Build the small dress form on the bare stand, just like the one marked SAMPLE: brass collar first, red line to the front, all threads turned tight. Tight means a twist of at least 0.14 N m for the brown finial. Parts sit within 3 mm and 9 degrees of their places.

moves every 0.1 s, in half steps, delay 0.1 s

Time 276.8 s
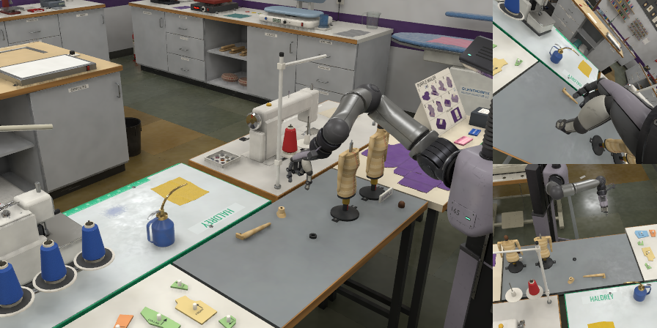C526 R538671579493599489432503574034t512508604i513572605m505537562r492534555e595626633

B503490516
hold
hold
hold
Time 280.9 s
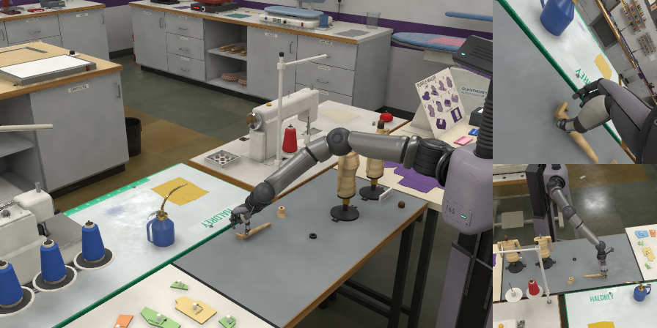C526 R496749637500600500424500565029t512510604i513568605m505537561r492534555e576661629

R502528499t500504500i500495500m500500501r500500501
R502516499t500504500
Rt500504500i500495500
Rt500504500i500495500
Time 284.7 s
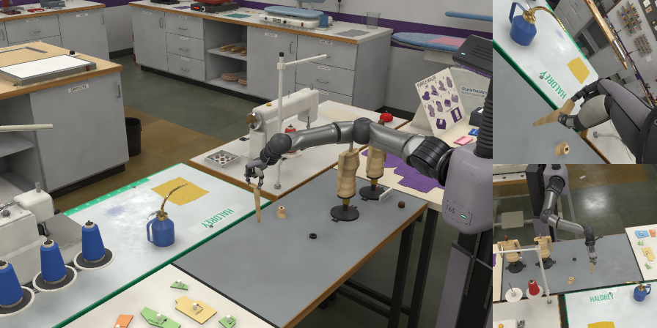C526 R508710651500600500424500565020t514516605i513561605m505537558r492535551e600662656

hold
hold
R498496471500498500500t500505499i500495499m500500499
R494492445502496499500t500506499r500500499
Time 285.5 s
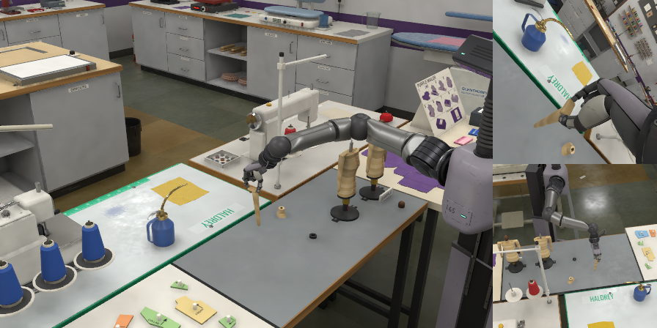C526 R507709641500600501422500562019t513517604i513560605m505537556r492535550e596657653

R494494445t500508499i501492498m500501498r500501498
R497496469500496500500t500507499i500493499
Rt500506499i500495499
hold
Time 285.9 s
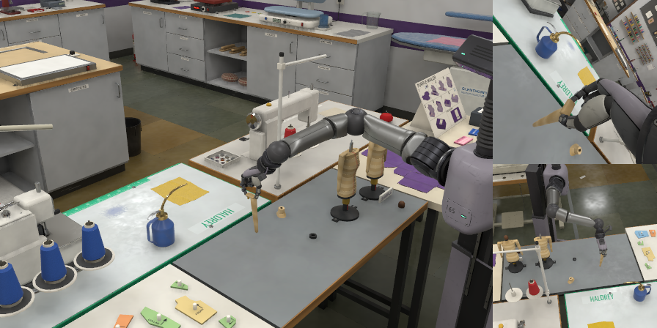C526 R505709630501600502420499560019t513517604i513560605m505538555r492536549e591651649

Rm500499501r500500501
Ri501494499
hold
Re499488496
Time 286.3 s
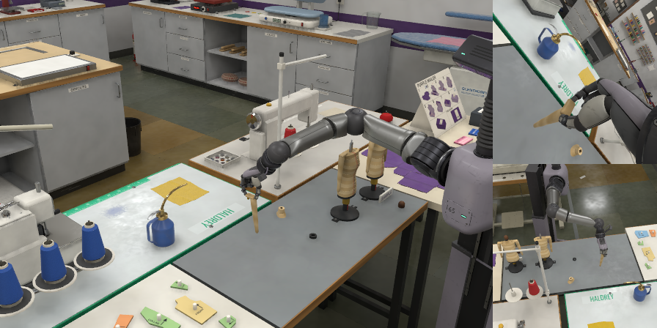C526 R505709630501600502419500559019t513517604i512560605m506537555r492536549e591651649

Re496470491
Re494454483
Re493438475
R502496499e492430467
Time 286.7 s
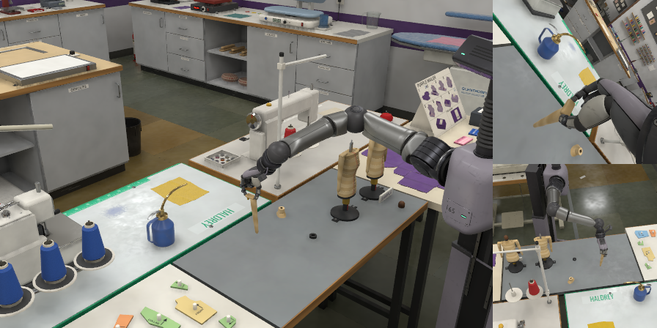C526 R505709629501600501419500559019t513517604i513560605m506537555r492536549e591648648

Re490422457
Re489420447
Re487422437
Re486426428
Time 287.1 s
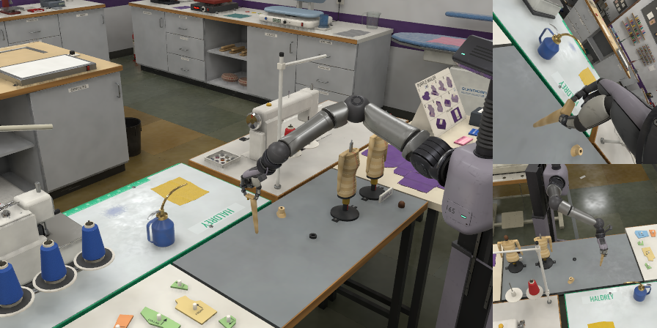C526 R505709629501600501419500559019t513517604i513560605m506537555r492536549e589636642

Re485434420
Re484442416
Re488460434
hold
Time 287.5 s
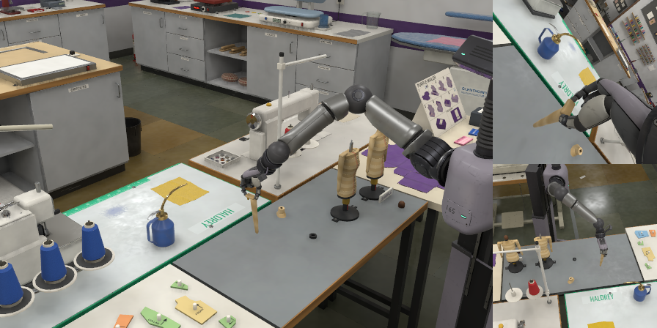C526 R505709629501600502419500559019t513517604i513560605m506537555r492536549e587625630

hold
hold
hold
hold
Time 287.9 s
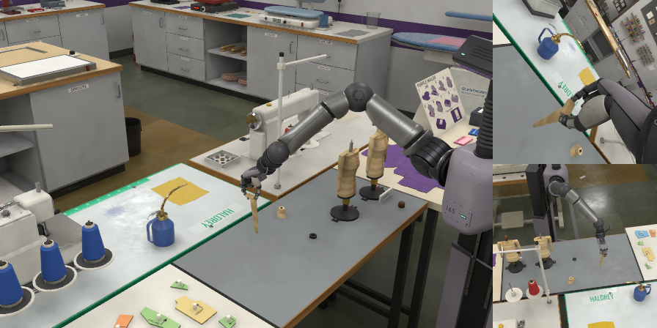C526 R505709630501600501419500559019t513517604i513560605m506537555r492536549e586622625

R523494511500494500500
R546490526500488500500
R577486546500478500500e557454532
R599484559499468498500e568436515
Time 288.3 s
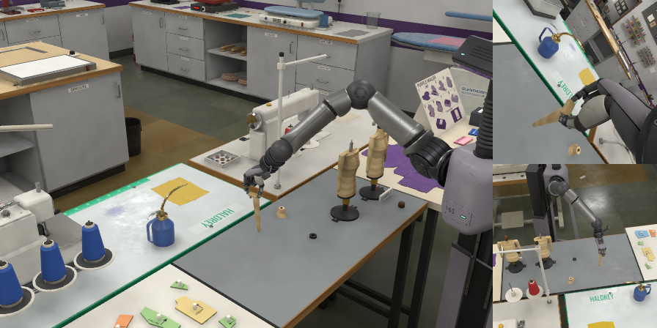C526 R509708632501600502417500556019t513517604i513560605m506537555r492536549e588621627

R616484565497460499500i501493499e572426492
R626482568497456499500t500507499i501492498e575430489
R632482566496454500500t500509499i501491498m500501499r500500499e564436472
R635480563494454500500t500510499i501490498m500501498r500500498e544446452
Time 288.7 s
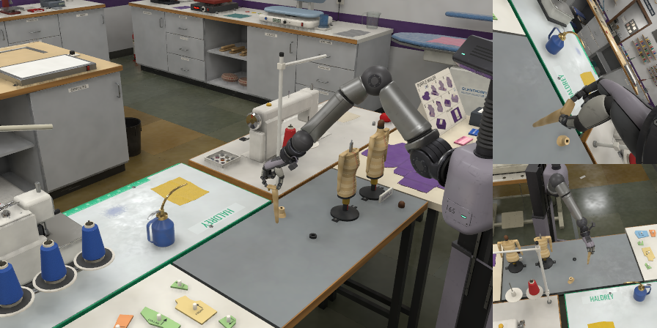C526 R526705642500600501407500537019t513517604i513560605m506537555r492536549e599610627

R636478556493456498500t501512498i501489498e526456439
R637474547491458499500t501513497i501488497e513466437
R640468537490462497500m500500499e503476441
R640466533490466497500e492486445
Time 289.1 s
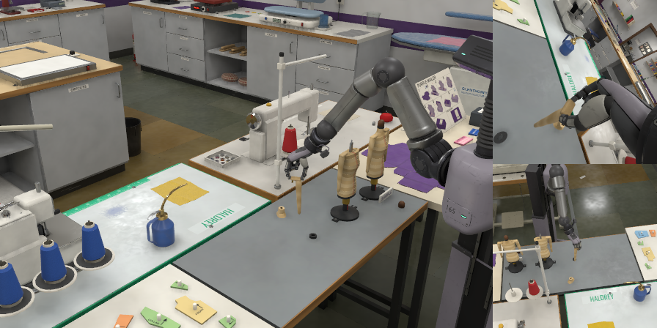C526 R547702651501600497401501514019t512517604i512560605m506538553r492536547e605602620

R641462528490468497500e484496451
R640460525490470497500e473508461
R639458523490472497500e464516473
R637458523490472495500e455526489
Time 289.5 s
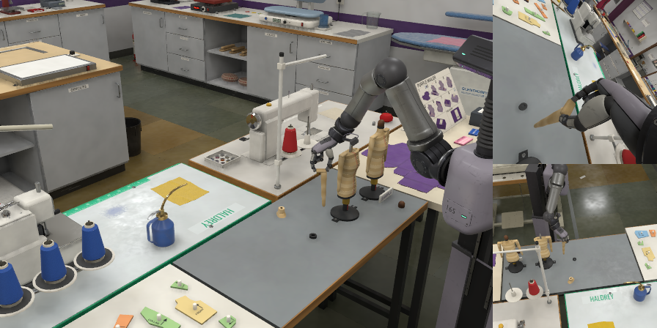C526 R572696656502600492400502495019t512517604i512560605m506538553r492536547e603601611

R636454528492472495500e465526509
R634454533492470495500e482520532
R631452541494466496500e489524551
R624454552496460495500e499522566
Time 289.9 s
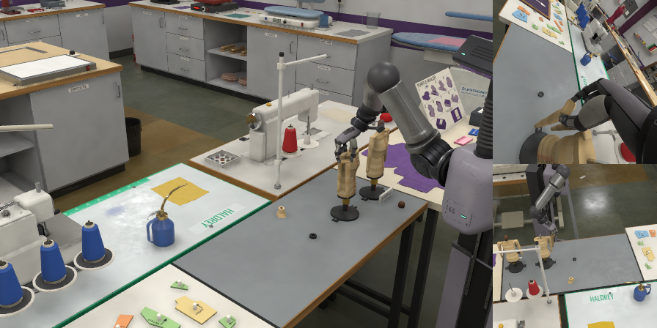C526 R592688661505599488402502479019t512517604i512560605m506538553r492536547e600604614

R607460562498456494500e512522577
R586466570500452496500e522520581
R559476578503450497500
R537484582504450499500
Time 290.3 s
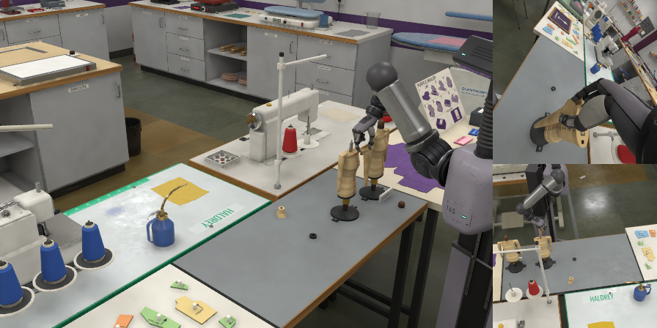C526 R607683671509599490411503455019t512517604i512560605m506538553r492536547e602607626

R515494584506450500500t501511498i502490498e515536575
R499500582506452500500t501512498i502488498e499550571
R486506571505458502500t501513498e493552560
R481510556505464502500i502487497
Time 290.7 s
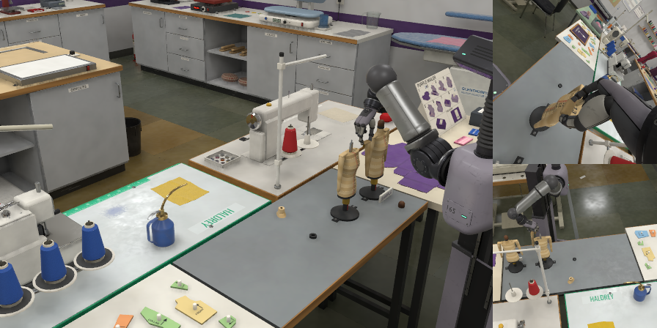C526 R609682683511599494423505436019t513517604i512560605m506538553r492536547e604611635

R479512536503474503500
R482512520503482501500
R483510506503488501500t500511498i501489498
R487508500t500507499i500494499
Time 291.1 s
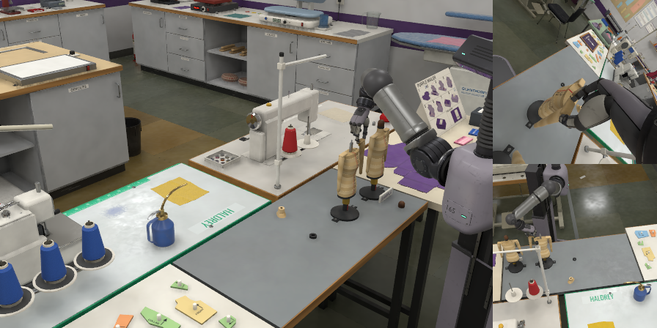C526 R606684690510599497433505426019t512517605i513560605m506538553r492536547e604617641

R492504496t500505499i500495499m500500501
Rt501505499m500500502r500500501
Ri501494499
Rr500500502
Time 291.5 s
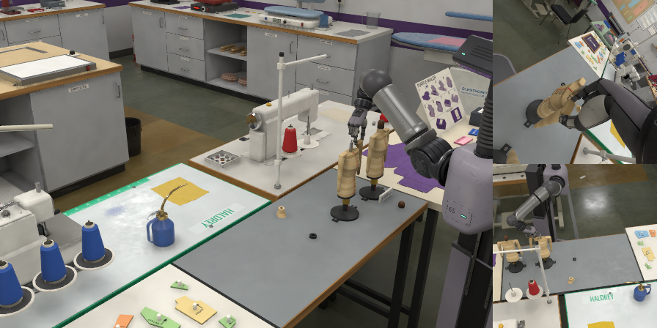C526 R605685690510599498435505424020t512516604i512560605m506538554r492536548e603617641

hold
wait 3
R498500494500504500500
R494500489498506501500
R493502488498506501500
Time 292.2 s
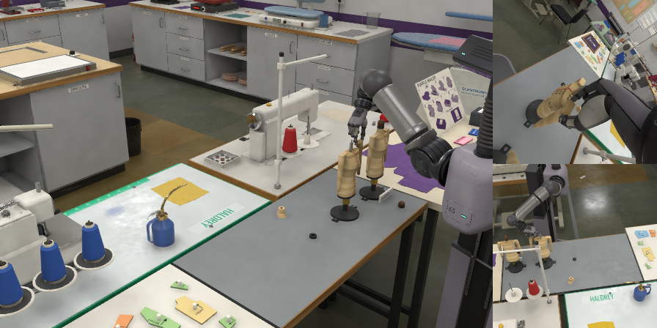C526 R605685689510599498435505425020t513516604i513560605m506538555r492536549e603617641

R494506489
R498510494
R499512496
R499514498
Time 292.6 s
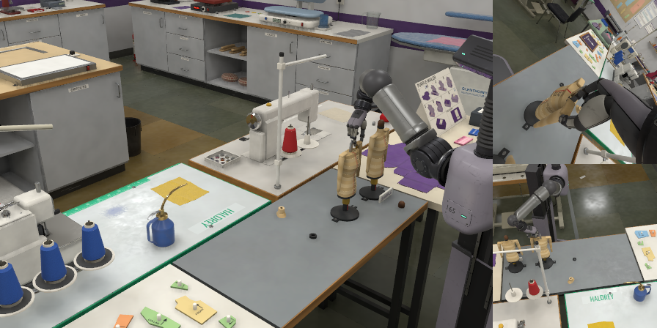C526 R604686688510599497433504426020t513516604i513560605m506538555r492536549e603617641

R499514498
hold
R501506497
hold
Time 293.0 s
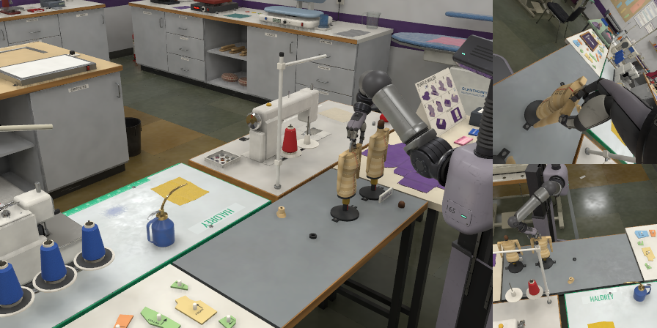C526 R604688688510599497433504426020t513516604i513560605m506538555r492536549e603618641

hold
hold
Ri501495499
R502498499t500502500i500498500
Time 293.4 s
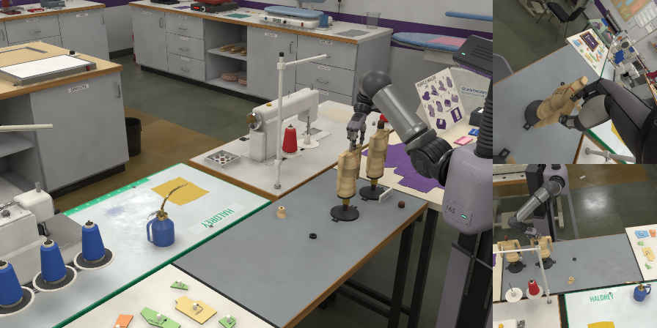C526 R604689688510599497433504426020t513516604i513560605m506538555r492536549e603618641

Rt500499500i500501500
Rt500498500i500502500
Rt500497500i500503500
Rt500497500
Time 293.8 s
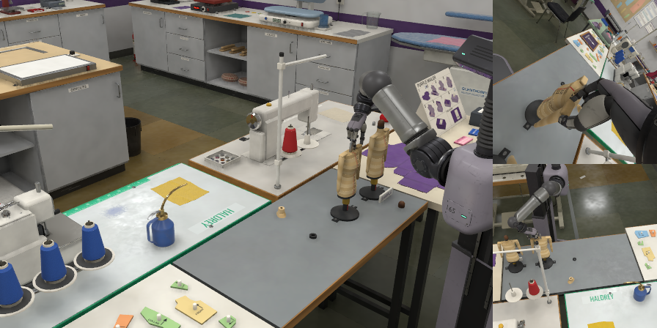C526 R604689688510599497433504426022t513515604i513562606m506538555r492536549e603618641

Rt500499500i500503500m500499503r500499502
Rm500499504r500499504
Rm500499506r500499504
Rr500499504
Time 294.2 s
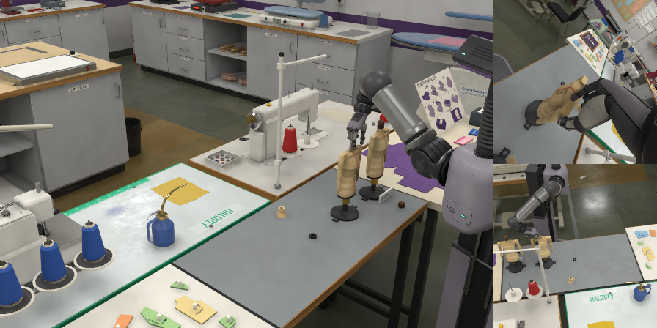C526 R604689689510599497433504426025t512513604i513565606m505537558r492535552e603618641

Rm500500503
hold
R499498496m500500501
hold
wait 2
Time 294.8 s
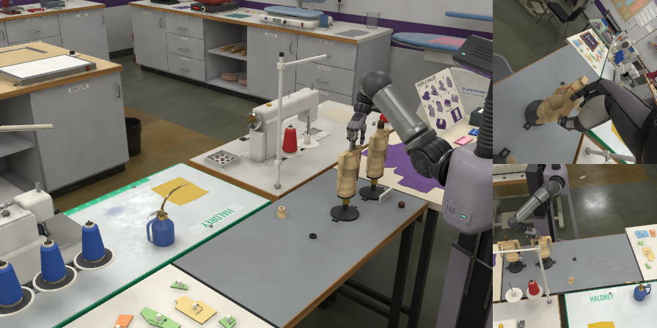C526 R604689688510599497433504426025t512513604i513565606m505536562r492534555e603618641

R500480496
R504462494
R518452480e501480480
R533454468e501476474
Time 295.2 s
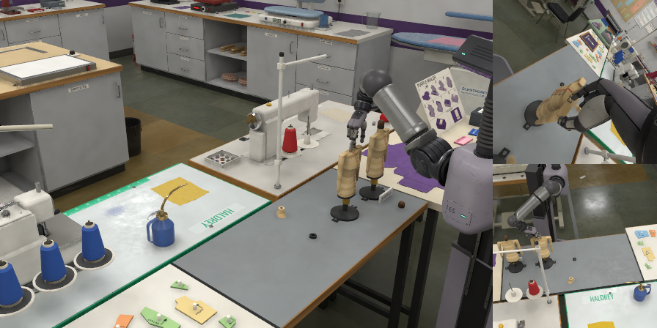C526 R604685688510600497433504426025t512513604i513565606m505536562r492534555e603617641

R539464462e500476472
R536472465e502480478
R525484476e501488487
hold
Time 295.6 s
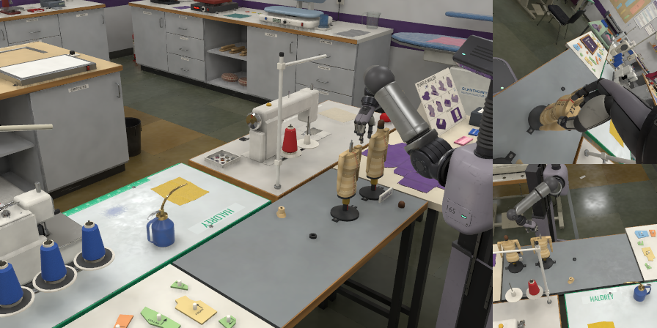C526 R610680683509600497433504426025t512513604i513565606m505536562r492534555e604612636

hold
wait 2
Rt500499500i500501500m500500501
Rt500494501i501507501m499501510
Rt500486501i504516501m499510528
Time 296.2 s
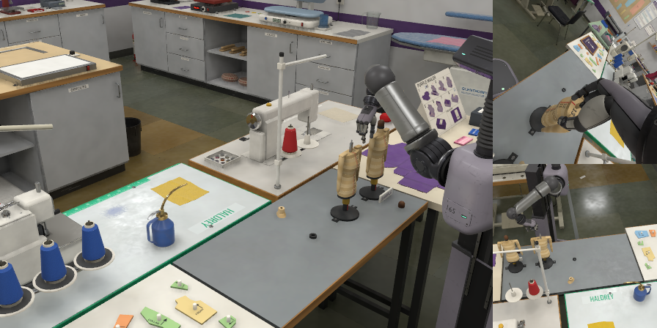C526 R611680682510600497433504426025t512513604i513565606m505536562r492534555e604612635

Rt500480500i505518500m499535540
Rt500482498i503514498m500546532
Ri504509498m501542515
Rm501525502
